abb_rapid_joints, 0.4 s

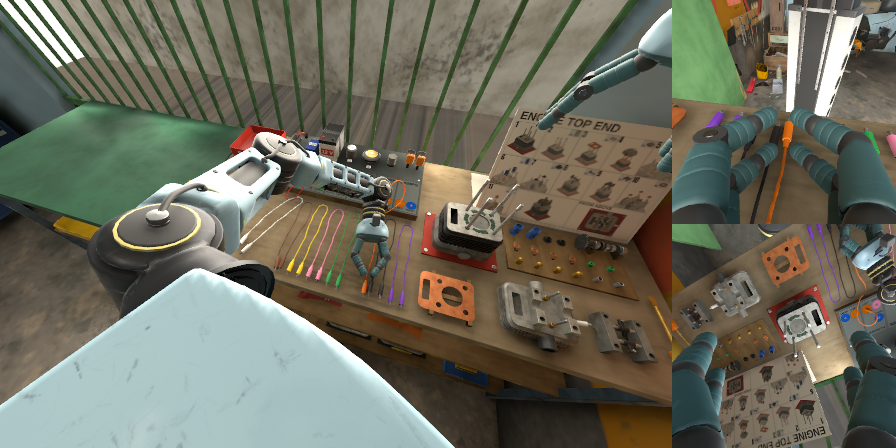R joints 126 -11 -126 24 -38 107 122, 549 -25 1227, 0 0 -100, 0 100 0, 112, tips 19 -66 131, 19 66 131, -19 66 131, -19 -66 131. L joints 69 38 -107 67 -34 97 141, 345 158 860, -77 -53 -35, -57 82 0, 10, tips 19 13 131, 19 -13 131, -19 -13 131, -19 14 131. Torso joints 709. Base. Head 43 54. Camera 109 51 1400, 43 40 -81, 68 -74 0
T_ROB_R: MoveAbsJ [126.0,-11.4,-126.4,23.8,-37.7,107.1,121.5], vmax, fine, tool0;
T_ROB_R: g_MoveTo 111.7;
T_ROB_R: Set_thumb [18.6,-65.9,131.2];
T_ROB_R: Set_index [18.6,65.7,131.2];
T_ROB_R: Set_middle [-18.6,65.7,131.2];
T_ROB_R: Set_ring [-18.6,-65.7,131.2];
T_ROB_L: MoveAbsJ [69.4,38.3,-107.0,66.7,-34.3,96.6,140.5], vmax, fine, tool0;
T_ROB_L: g_MoveTo 9.8;
T_ROB_L: Set_thumb [18.6,12.8,130.8];
T_ROB_L: Set_index [18.6,-13.3,131.0];
T_ROB_L: Set_middle [-18.6,-13.4,130.9];
T_ROB_L: Set_ring [-18.6,13.6,130.9];
Set_torso [709.2];
Set_base [0.0,0.0,0.0];
Set_head [42.6,53.7];

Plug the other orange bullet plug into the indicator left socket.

T_ROB_R: MoveAbsJ [126.0,-11.5,-126.3,23.8,-37.7,107.2,121.6], vmax, fine, tool0;
T_ROB_L: MoveAbsJ [65.5,35.7,-106.8,62.4,-31.8,99.2,138.0], vmax, fine, tool0;
T_ROB_L: g_MoveTo 10.2;
T_ROB_L: Set_thumb [18.6,12.3,130.9];
T_ROB_L: Set_index [18.6,-13.8,130.4];
T_ROB_L: Set_middle [-18.6,-12.9,130.8];
T_ROB_L: Set_ring [-18.6,14.3,130.2];
